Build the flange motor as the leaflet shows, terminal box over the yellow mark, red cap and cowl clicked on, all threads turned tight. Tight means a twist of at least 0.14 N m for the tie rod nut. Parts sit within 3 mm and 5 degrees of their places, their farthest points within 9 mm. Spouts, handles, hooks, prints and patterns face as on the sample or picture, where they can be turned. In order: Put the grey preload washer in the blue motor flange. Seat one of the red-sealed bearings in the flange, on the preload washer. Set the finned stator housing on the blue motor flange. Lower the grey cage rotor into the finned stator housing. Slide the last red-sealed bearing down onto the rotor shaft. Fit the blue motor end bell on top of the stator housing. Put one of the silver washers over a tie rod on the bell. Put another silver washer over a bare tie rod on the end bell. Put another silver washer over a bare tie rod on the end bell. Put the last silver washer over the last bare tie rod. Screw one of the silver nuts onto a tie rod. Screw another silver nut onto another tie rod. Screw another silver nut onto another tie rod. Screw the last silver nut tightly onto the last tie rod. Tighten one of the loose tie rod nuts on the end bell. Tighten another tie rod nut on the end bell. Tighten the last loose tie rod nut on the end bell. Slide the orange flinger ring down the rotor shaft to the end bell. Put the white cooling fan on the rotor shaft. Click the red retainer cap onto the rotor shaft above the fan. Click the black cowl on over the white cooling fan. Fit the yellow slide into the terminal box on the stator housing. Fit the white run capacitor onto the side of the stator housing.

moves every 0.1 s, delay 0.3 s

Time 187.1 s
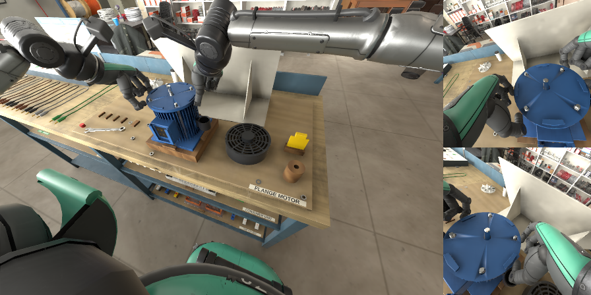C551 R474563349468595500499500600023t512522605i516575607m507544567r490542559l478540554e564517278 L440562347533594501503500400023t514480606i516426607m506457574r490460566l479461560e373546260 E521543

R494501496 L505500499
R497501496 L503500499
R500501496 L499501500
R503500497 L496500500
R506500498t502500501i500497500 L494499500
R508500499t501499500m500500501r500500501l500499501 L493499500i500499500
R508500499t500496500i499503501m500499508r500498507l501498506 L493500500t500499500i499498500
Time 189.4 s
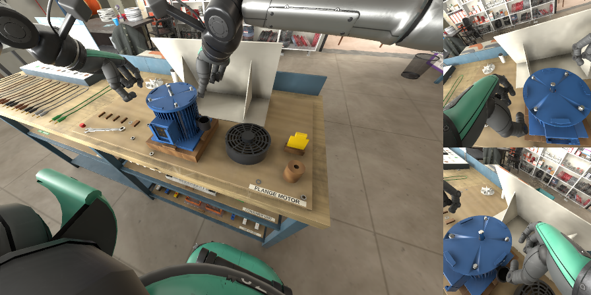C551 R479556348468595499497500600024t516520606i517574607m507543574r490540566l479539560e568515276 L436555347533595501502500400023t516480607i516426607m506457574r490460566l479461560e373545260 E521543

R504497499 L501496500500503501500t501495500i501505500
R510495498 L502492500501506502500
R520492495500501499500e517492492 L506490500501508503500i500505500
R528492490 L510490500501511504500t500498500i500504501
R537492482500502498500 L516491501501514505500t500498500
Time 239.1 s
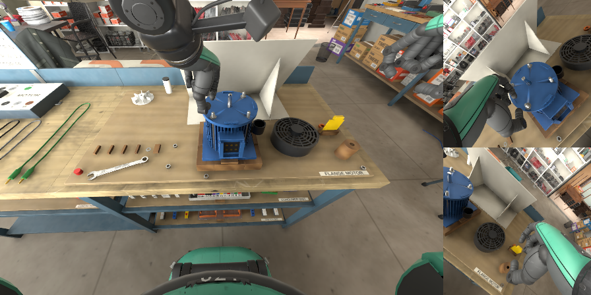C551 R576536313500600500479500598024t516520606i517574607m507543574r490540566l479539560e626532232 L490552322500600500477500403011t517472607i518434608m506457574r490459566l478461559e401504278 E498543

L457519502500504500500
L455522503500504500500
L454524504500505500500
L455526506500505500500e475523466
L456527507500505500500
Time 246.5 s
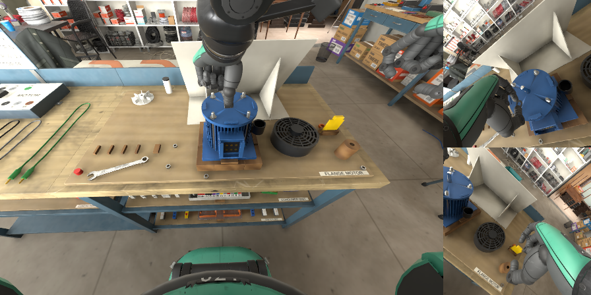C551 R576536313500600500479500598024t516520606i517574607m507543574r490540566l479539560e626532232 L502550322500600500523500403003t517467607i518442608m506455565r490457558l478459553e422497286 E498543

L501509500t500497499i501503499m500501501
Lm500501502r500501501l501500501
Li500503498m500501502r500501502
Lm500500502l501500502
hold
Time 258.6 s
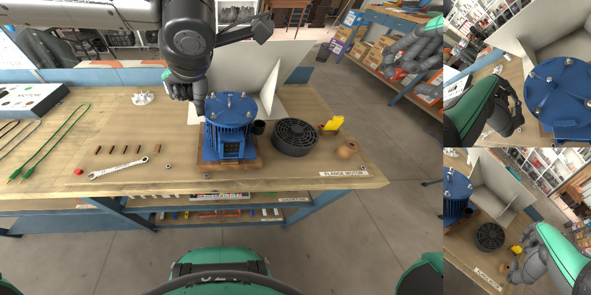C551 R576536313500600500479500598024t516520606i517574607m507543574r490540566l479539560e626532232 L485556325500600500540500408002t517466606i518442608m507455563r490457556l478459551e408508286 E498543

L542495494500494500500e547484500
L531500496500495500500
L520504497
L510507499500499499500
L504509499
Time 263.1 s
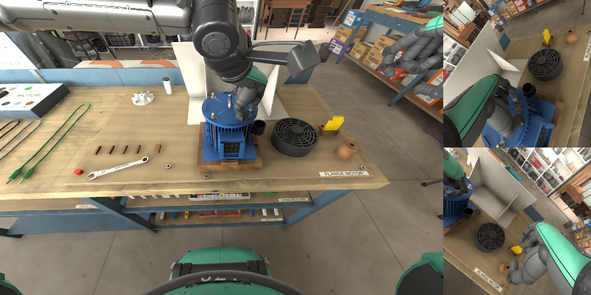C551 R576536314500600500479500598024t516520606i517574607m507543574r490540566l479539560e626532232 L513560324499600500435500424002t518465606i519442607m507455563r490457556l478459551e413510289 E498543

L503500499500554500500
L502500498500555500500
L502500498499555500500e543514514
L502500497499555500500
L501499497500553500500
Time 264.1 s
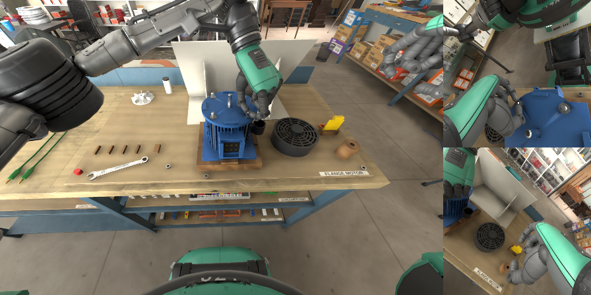C551 R576536313500600500479500598024t516520606i517574607m507543574r490540566l479539560e626532232 L515560323501600500444500583002t519466607i519442607m507455563r490457556l478459551e438529299 E498543

L500500499500503501500t500496498i500503498
L500500499500501501500t500501500i501500500
L500500500500494501500i500499500
L499500501500475500500t500502500i500498500
L499501501500456500500t500503500i500497500e455500495
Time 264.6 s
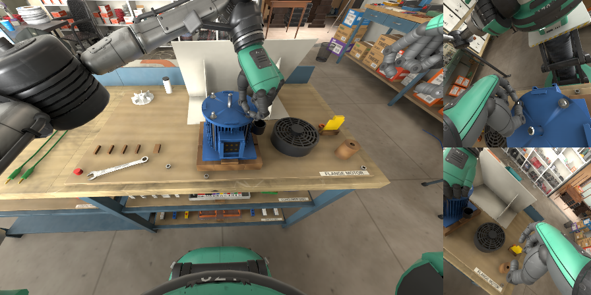C551 R576536313500600500479500598024t516520606i517574607m507543574r490540566l479539560e626532232 L515560323501600500449500586002t519466607i519443607m507455563r490457556l478459551e440529299 E498543

L498500500500447500500t500505500i500495500m500500501
L497499500500445500500t499505500i499494500m500501505r500500503l501502502
L498500500500445500500t499503500m500502507r500501504l500502505e456483484
L499500500500445500500i499497501m500501507r500502507
L498499500501447500500m500500506r500501504
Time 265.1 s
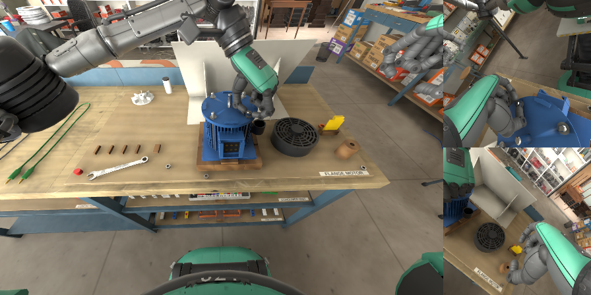C551 R576536313500600500479500598024t516520606i517574607m507543574r490540566l479539560e626532232 L515560323499600500409499540010t519471607i519438607m507455563r490457556l478459551e421528296 E498543

L498499500501450499500r500500503l501500502
L498499499500451499500t500499500m500500503r500500502
L499500499500450500500l500500502e511467494
L499500499500448500500r500500502l500500502
L500500499500447500500r500501501e533470500
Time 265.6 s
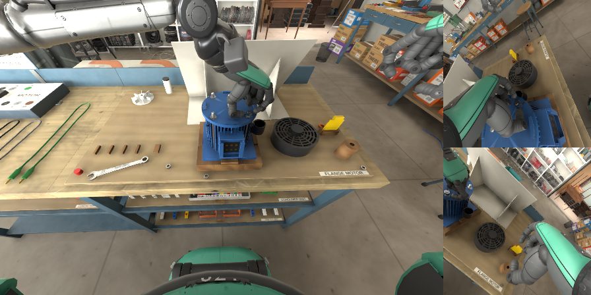C551 R576536313500600500479500598024t516520606i517574607m507543574r490540566l479539560e626532232 L514560324500600500414500449013t518473607i518434608m507456573r490459563l479461557e411513289 E498543

L499500499500445501500r500501501l500500501
L499499500500445501500i500501500r500501501
L500499499500445501500t500498499i500502499e552486503
L500499498500445501500t500494498i501506498m500500498r500500499l501500499
L500499497500458501500t500498499i500502499m499500500r499500500l501500500
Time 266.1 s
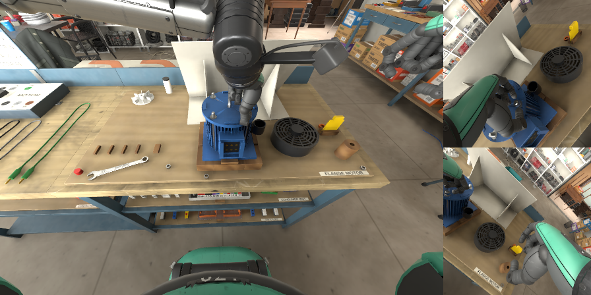C551 R576536313500600500479500598024t516520606i517574607m507543574r490540566l479539560e626532232 L513560323501600500481500402012t518472607i518434608m507457574r490459565l479461559e423501289 E498543

L500500498500480501500t500495498i500505498m500500498r500500498l500500499
Lt500502501i500498501m500500501r500500501l500500501
hold
Lt500504502
Lt500502501
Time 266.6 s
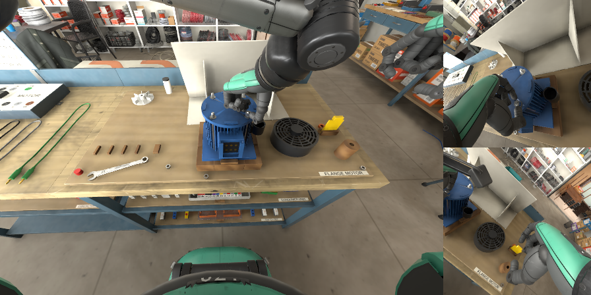C551 R576537313500600500479500598024t516520606i517574607m507543574r490540566l479539560e626532232 L513560323501600501554500416005t518468605i518438606m506457573r490460565l479461559e442498290 E498543

L501500499499499500500t500497500i500503500
L501500499499498500500t500495499i500505500
L501500499500497500500
L501500499500499500500t500497500i500505500
L500499500500507500500i501505500e495495497
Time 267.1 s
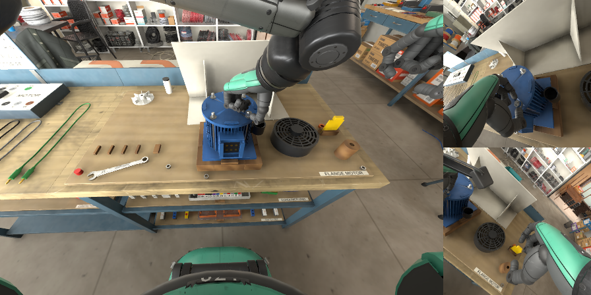C551 R576536313500600500479500598024t516520606i517574607m507543574r490540566l479539560e626532232 L513560323500600500555500416009t518471607i518437608m506457574r490460566l479461559e443498290 E498543

L500499501500527500500t500502500i500501500
L500500501500544500500t500497497i501505496m500500499r500500498l500500499
L500500500500552500500t501490494i502511493m500500497r500500497l501500497e451509499
L500500500500554499500t502486493i503514492r500500497
L501499500500554499500t502488494m500500497r500500497l501499497e454519497
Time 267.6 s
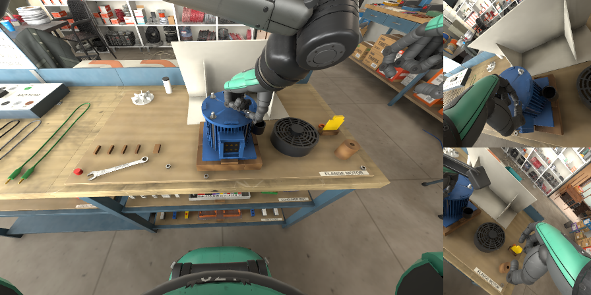C551 R576536313500600500479500598024t516520606i517574607m507543574r490540566l479539560e626532232 L513560323500600500543500409003t518467607i518441609m506457574r490460566l479461559e440497289 E498543

L501499500500554499500t502487494i503514493m500500497r500500497
L501499500500553499500m500500497r500500497l500500498
L502499500500552499500i503514492m500500497r500500497l500500498
L502499500500551500500t501486493m500500497l500500498e490528505
L502499500500550500500m500500497r500499497l500499498
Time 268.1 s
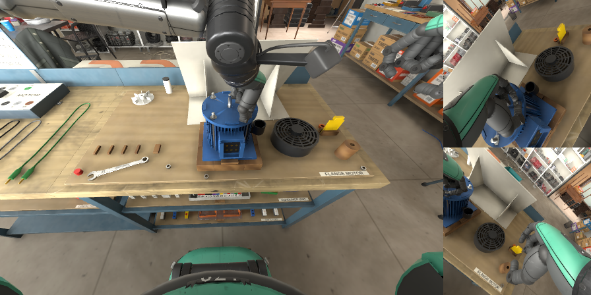C551 R576536313500600500479500598024t516520606i517574607m507543574r490540566l479539560e626532232 L514560323500600500450500413000t518465605i519443607m507457570r490460562l479460556e417506288 E498543

L502499500500551499500
L502499500500553499500t502486492m500499497l500499498
L503499500500555499500r500499499e533520515
L503498499500555500500
L503498499500555500500
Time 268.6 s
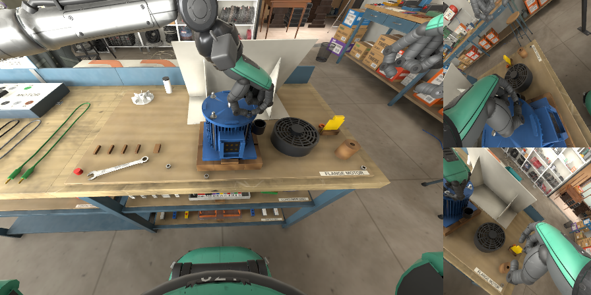C551 R576536313500600500479500598024t516520606i517574607m507543574r490540566l479539560e626532232 L514560323500600500400500497000t517465606i518443608m507457565r490459558l479459552e415525293 E498543

L502498498500554500500t501488493i502512492r499499499l500499500
L502498498500539500500t500495497i501505497r500499500
L502498499500519501500t499500500i499500500r500501500l500501500e522494501
L500498499501505502500t500501500i497499500l500501500
L500499499501497502500t500502500i499499500
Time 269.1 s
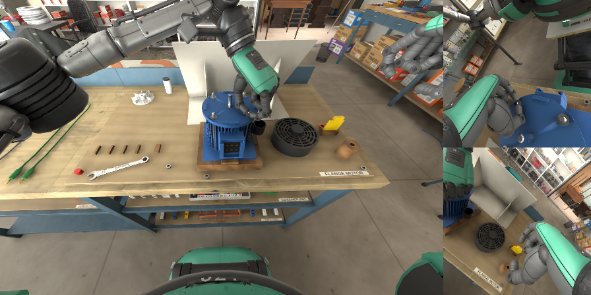C551 R576536313500600500479500598024t516520606i517574607m507543574r490540566l479539560e626532232 L515560323501600500434501575001t518465606i520444608m507456563r490458557l478459551e434530299 E498543

L500500500501480502500t500502499i499498499
L499500501500460501500t500504499i499495499m500500501r500500501
L498500500500448500500t499507499i499492499m500501505r500500504l501502502e449495491
L497500500500446500500t499507500m500502507r500501504l501501505
L498500500500445500500t499502500i499496500m500501507r500501506
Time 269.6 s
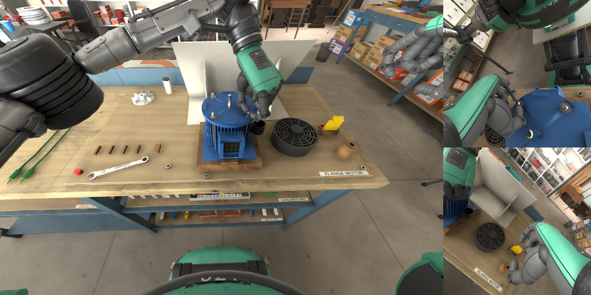C551 R576536313500600500479500598024t516520606i517574607m507543574r490540566l479539560e626532232 L515560323500600501432499573005t518469606i518441608m507456563r490459557l478459551e431529298 E498543

L499500500500445500500t500498501m500500506l500500503
L499500499500447500500r500499503l500500502e477468484
L498500499500449500500r500500502l500500502
L498499499500450500500
L499500499500450500500r500500502l500500502
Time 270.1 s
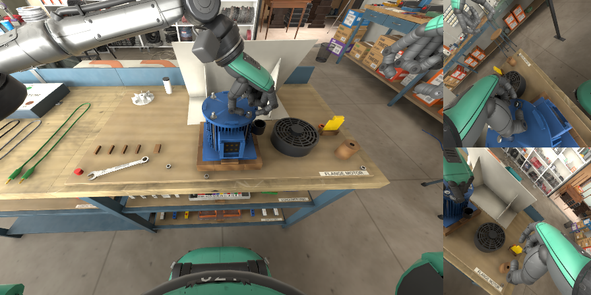C551 R576536313500600500479500598024t516520606i517574607m507543574r490540566l479539560e626532232 L514560324499600500400499494014t517474606i517433607m507457572r490460563l479460556e414523293 E498543

L499500500501450500500e522468496
L499500500501448500500
L499499499500445501500
L499499498500444501500e549478502
L500499498500445501500t500499499i500501500
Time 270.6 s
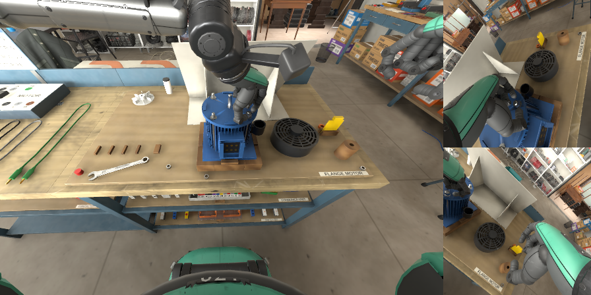C551 R576537313500600500479500598024t516520606i517574607m507543574r490540566l479539560e626532232 L514560323500600500443500418012t517473607i517433607m507457574r490460566l478461559e415505288 E498543

L500499498500445501500t500494498i501505498m500500499r500500498l501500499e553491501
L500500498500454501500t500496500i500504500m500499501r499500500l501500500
L500500498500473501500t500497501i500504501
L500500499499490501500t500499501i500503501r500500501
L499499499499500501500t500499500i500505500
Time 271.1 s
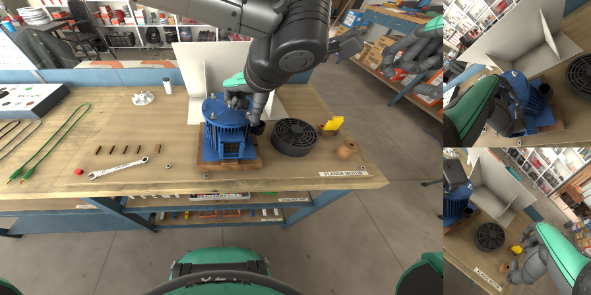C551 R576537314500600500479500598024t516520606i517574607m507543574r490540566l479539560e626532232 L513560323501600500537500407010t517471606i518435607m507457573r490460566l479460559e438496289 E498543

L500499500499513500500t500498500i501505500
L500500501500532500500t500497500i501505500e472499499
L500501501500547500500t500497500i500499500
L500500500500553500500t500498498i500503498m500500499r500500499e450508498
L500500501499554499500t501493495i502509495m500500497r500500497l500500498
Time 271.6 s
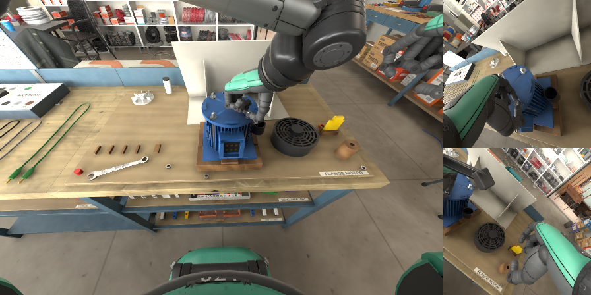C551 R576536313500600500479500598024t516520606i517574607m507543574r490540566l479539560e626532232 L513560322500600500552500415003t517467607i518441608m507456574r490460566l479461559e443496289 E498543

L500500501499554499500t502488492i503515491e453522498
L501500501500554499500t502487493i503515491m500500497r500500497l500500497
L502499500500553499500t502486493m500500497r500500497e470527500
L502498500500552499500i502514492m500500497r500500497l501499498
L502498500500550499500m500500497r500500497l501499498
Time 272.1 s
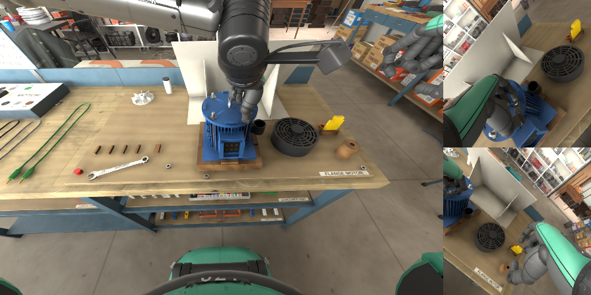C551 R576536313500600500479500598024t516520606i517574607m507543574r490540566l479539560e626532232 L514560323499600500455500411001t518465605i519443607m507456572r490460564l479460557e416505288 E498543

L502498500500550499500m500500497r500500497l500499498e502543513
L502498500500552500500
L502498500500554499500m500500497r500499497l500500498
L503498499500555499500
L503498499500555500500m500500497l500499498e544511513
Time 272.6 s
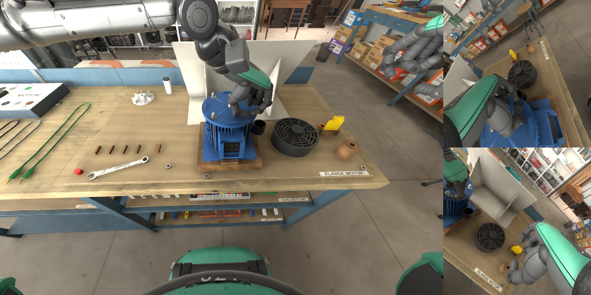C551 R576536313500600500479500598024t516520606i517574607m507543574r490540566l479539560e626532232 L514560323499600500404499473001t518465606i520444608m507456567r490460560l479459554e412519291 E498543

L502498498500555500500m500499498r499499499e550498511
L502498498500550500500t501489495i501510494
L502498499500533501500t500497498i500503498m500500501r500500501l500501501
L502498499501515501500t500501500i500499500r501501501
L501498499501502501500t499501500
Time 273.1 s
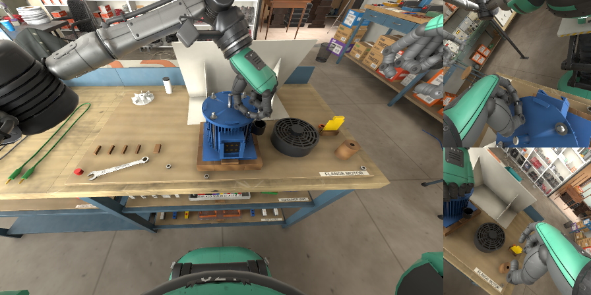C551 R576536313500600500479500598024t516520606i517574607m507543574r490540566l479539560e626532232 L515561323501600500424501565001t518465606i520444608m507455563r490459557l478458551e430529298 E498543

L500499499500492501500t499502500i500498500
L500500500500474502500t499502500i500498500e474496497
L499500501500456502500t499506500i499493499m500501502r500500501l501500501
L498500500500447501500t499508499i499492499m500501505r500501503l501502503
L497500500501446500500t499506499m500501507r499499505e453488486
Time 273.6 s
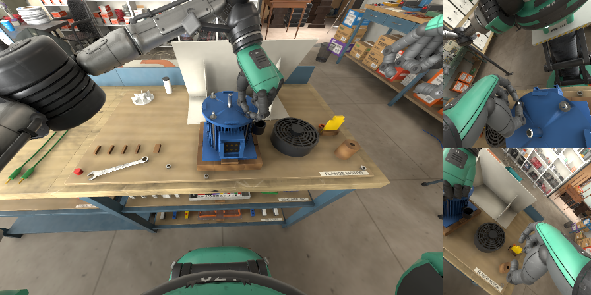C551 R576536313500600500479500598024t516520606i517574607m507543574r490540566l479539560e626532232 L515560323501600500442501582004t519468607i519442608m507455564r491459558l478459552e438529299 E498543

L498500500501446500500t499500500i499498500m500500506r499500504l500501504
L498500500500446500500t500497500m499500505r500501503l500500503e470470483
L499500499500448500500r500501503l500500503
L498499500501450500500
L498499500501450500500l500500502
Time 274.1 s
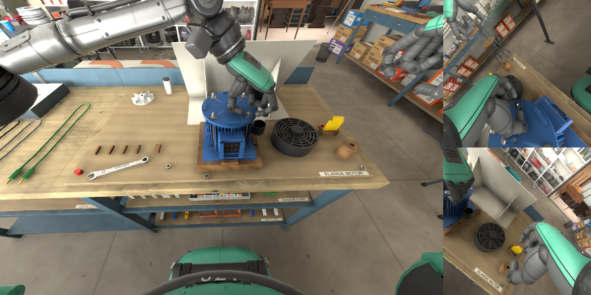C551 R576536314500600500479500598024t516520606i517574607m507543574r490540566l479539560e626532232 L515560324499600500400499507015t517475606i518433608m507457571r490459562l479461556e416524294 E498543

L499500499500450500500r500499501
L499500499500449500500
L499500499500447500500e536471499
L499500499500445501500
L500499499501445501500t500499500i500501500
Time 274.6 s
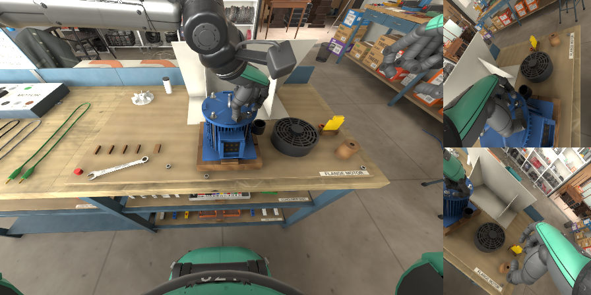C551 R576536313500600500479500598024t516520606i517574607m507543574r490540566l479539560e626532232 L514560323500600500434500425012t517473606i518434608m506457574r490460565l478461559e414506287 E498543

L500499498500445501500t500498499i500502499e553486501
L500500498500446501500t500499500i500501500
L500499498500461501500t500497499i500503499
L500500498499482501500t500492498i501508497m500500498r500500498l501499498
Lt500501501i500500501m500500499r500500499l501500499
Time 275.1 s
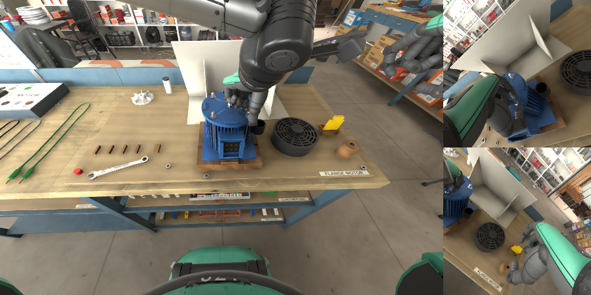C551 R576536313500600500479500598024t516520606i517574607m507543574r490540566l479539560e626532232 L513560323501600500524500403011t517472606i518434607m506457574r490460566l478461560e435495288 E498543

Lt500502501i500498501m500499501r500500501l500500501
L500500499500500501500l500500501
hold
Lt500497500i500504500
L500500500500498500500t500496500
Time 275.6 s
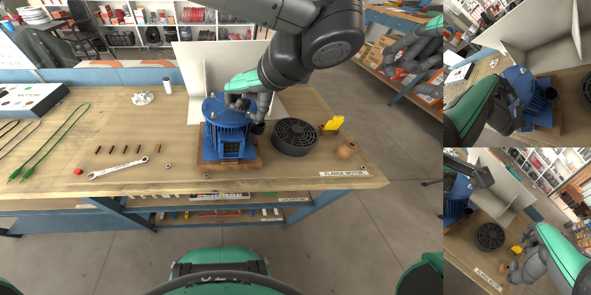C551 R576536313500600500479500598024t516520606i517574607m507543574r490540566l479539560e626532232 L513560322501600500556500417008t518470606i518436607m506457573r490460565l479461559e444495288 E498543

L500500500500497500500t500496500i500505500
L500500500500500500500t500497500i500505500
L500499500500509500500i501505500
L500500501500528499500t500502500i500501500e474498499
L500500501499545499500t501496497i501506496m500500498r500500498l500500499
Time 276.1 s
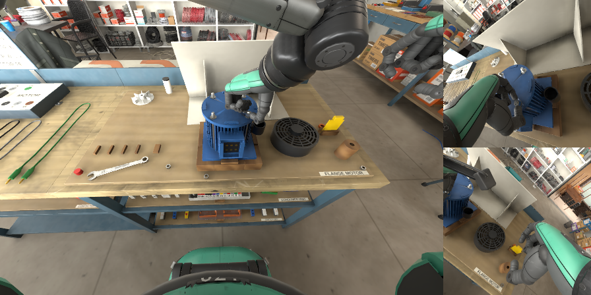C551 R576536313500600500479500598024t516520606i517574607m507543574r490540566l479539560e626532232 L513560322500600500558500419003t518466606i518440608m506456574r490460566l479461560e445495288 E498543

L499500501500553500500t501490494i502511492m500500497r500500497l500500497e451507498
L500500501500554500500t501486493i503514491m500500497
L501499501500554500500m500500497r500500497l501500497e453519498
L501499500500554499500t502485492i503514492m500500497r500500497
L501499500500552499500m500500497l501499498
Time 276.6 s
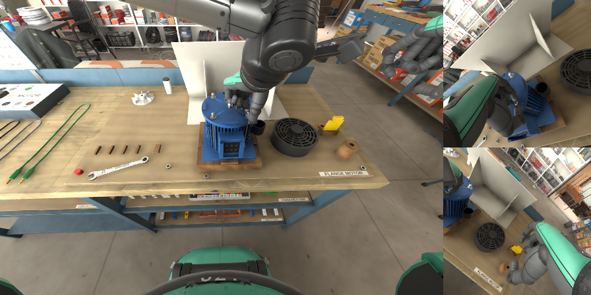C551 R576536313500600500479500598024t516520606i517574607m507543574r490540566l479539560e626532232 L514560323500600500496500400002t518466605i518442607m506456572r490460564l479461558e426498288 E498543

L502499500500550499500m500500497r500500497l500500498
L502499500500549499500m500500497l500500498
L503498500500550499500m500500497r500499497l500500498e500540512
L503499500500551500500
L503498500500553500500i503514491m500499498r499499498l500499498
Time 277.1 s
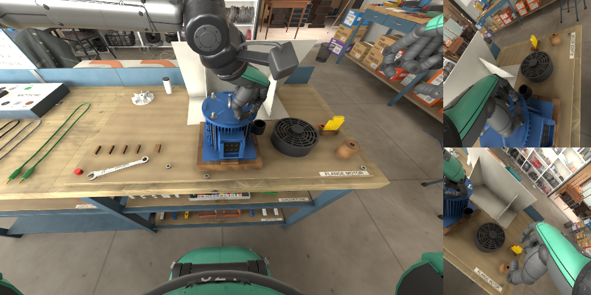C551 R576536313500600500479500598024t516520606i517574607m507543574r490540566l479539560e626532232 L514560323500600500417500444001t517466606i518442608m506456567r491460560l479460554e411513289 E498543

L503498499500554500500
L503498499500555499500
L503498499500555499500m500500499r500498499l500499499e548504512
L502498498500554500500t501487492i502512493r500499499
L502498498501539501500t500494497i501505497e541493505
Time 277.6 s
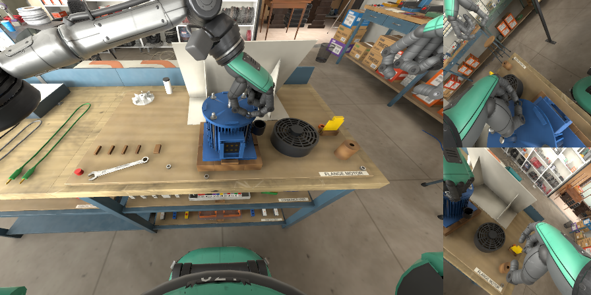C551 R576537314500600500479500598024t516520606i517574607m507543574r490540566l479539560e626532232 L515561323500600500406500534002t518466607i519443608m506455564r490459557l479459551e424529297 E498543

L502498499500520501500t499500500i500499500m500500501r500501501l500501501
L501498499500505501500t499501500r500501501
L500499499500497501500t499502500i499497500
L499500500501480502500t500503500i500497500
L499501501501460502500t500505500i500495500e460498495
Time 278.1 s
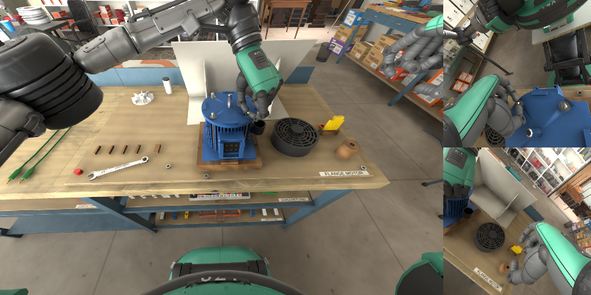C551 R576536313500600500479500598024t516520606i517574607m507543574r490540566l479539560e626532232 L515560323501600500445501584002t519467607i519443608m506455563r490458556l478459551e438528299 E498543

L498500500500449501500t499507500i499493500m500501505r500501504l501500502
L497500500500446500500t499503500m500501507l501501505e452488487
L498500500500445500500m500501507r500499505
L498500500500445500500m500500505r500500505
L499500499500447500500m500500503r500500504l500500502e477467483
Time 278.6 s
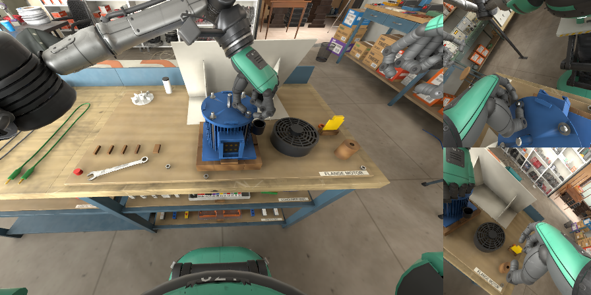C551 R576536313500600500479500598024t516520606i517574607m507543574r490540566l479539560e626532232 L515560323499600500413499550012t518473607i518436608m506456565r490459558l478460552e425527297 E498543

L499499499501450500500m500500502r500501503l500500502
L498499499501451500500
L498500499500450500500l500500502
L499500499500449500500e523467495
L500500500500447500500
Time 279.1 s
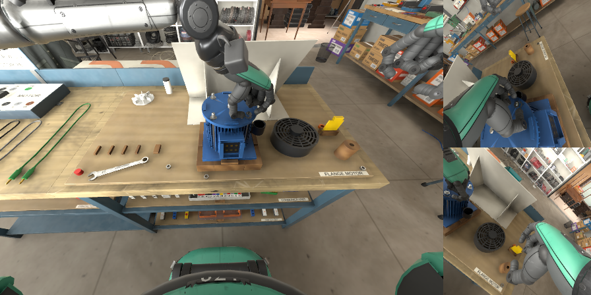C551 R576537314500600500479500598024t516520606i517574607m507543574r490540566l479539560e626532232 L514560324499600500413500450013t517473607i517433608m506457574r490460565l478461558e412510288 E498543

L499500499500446501500
L499499499501445501500e548479501
L500499498501445501500t500498499i500501499
L500499498500445501500t501493498i501506498m500500499r500500499l501500499e554490500
L500500498499455501500t500495499i500504500m500500501r500500501l501500500
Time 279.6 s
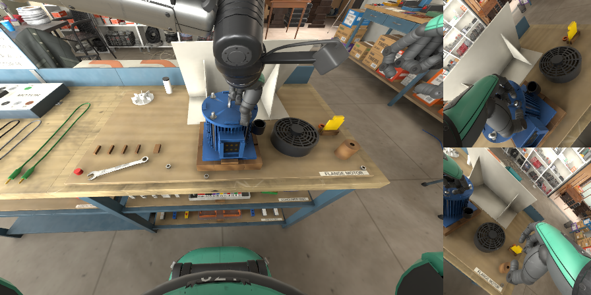C551 R576536313500600500479500598024t516520606i517574607m507543574r490540566l479539560e626532232 L513560323501600500489500401013t517473607i517433608m506457574r490460566l478461560e428496287 E498543

L500499498499473501500t500497500i500504501m500500501
L500500499i500504501r500500501
L500500499500500501500t500499501i501505501
L499500500500513501500t500498500i501505500
L500500501500532500500t500497500i500501500e471499499
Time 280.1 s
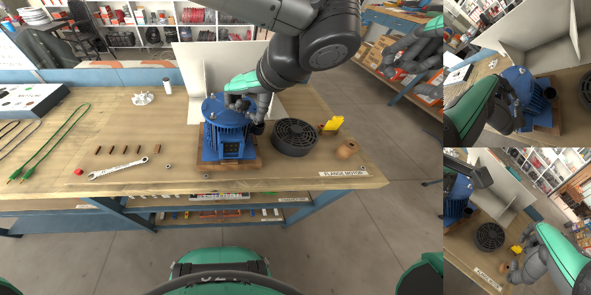C551 R576537314500600500479500598024t516520606i517574607m507543574r490540566l479539560e626532232 L513560322501600500557500418006t518468606i518437607m506457574r490460566l479461559e444494287 E498543

L500500501499547500500
L500499500500553500500t500496498i501506497m500500499r500500499l500500499e450509499
L500500501500554499500t501491495i502513493m500500497r500500497l500500497
L500500501499555499500t501486492i503517490e453522499
L501500500499554499500t502486492i503515491m500500497r500500497l500500497
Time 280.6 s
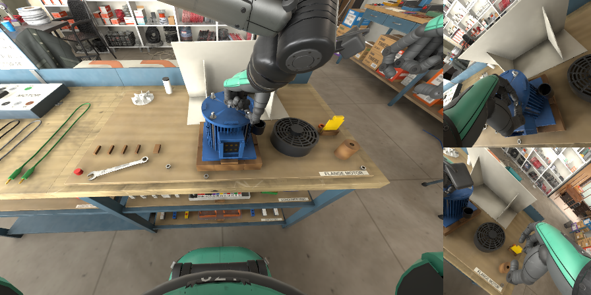C551 R576536313500600500479500598024t516520606i517574607m507543574r490540566l479539560e626532232 L513560323500600500521500402003t518466607i518440609m506457574r490460566l479461560e435495287 E498543

L501499500500551499500t502485492i503516491m500500497r500500497
L502499500500550499500m500500497r500500497l501499498e480530504
L502499500500549499500m500500497r500500497l501499498
L502499500500550499500e500542513
L502499500500552499500t503485491i502515490m500500497r500500497l500500498
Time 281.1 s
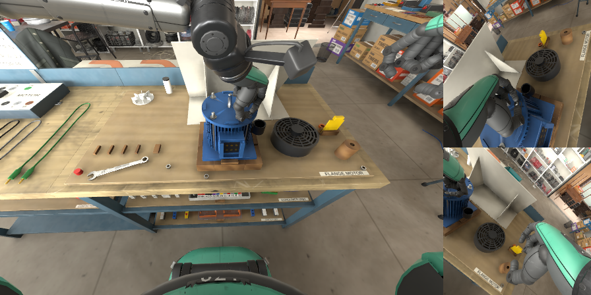C551 R576536313500600500479500598024t516520606i517574607m507543574r490540566l479539560e626532232 L514560323499600500432499427001t517466606i519442608m506457570r490460562l479460556e414506287 E498543

L502499499500553499500
L502499499500554500500t503484490m500500497r500499498l500500498
L502499499500555500500
L502499499500555500500e550502512
L502499499500551500500t502488493i502511493m500499499l500499499
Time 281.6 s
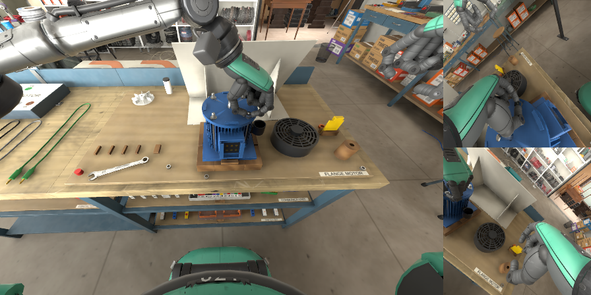C551 R576537314500600500479500598024t516520606i517574607m507543574r490540566l479539560e626532232 L514560323500600500400500509001t517466607i519443609m506456566r491460558l479460553e416525294 E498543

L502499499500535500500t500496498i500504498m500499500l500499500
L501499499500516501500t499501500i499499500m500500501l500500501
L500499499501503501500t499502500l500501501
L500500500501494501500t499502500i499497500e494495499
L500500501500476501500t500503500i500497500
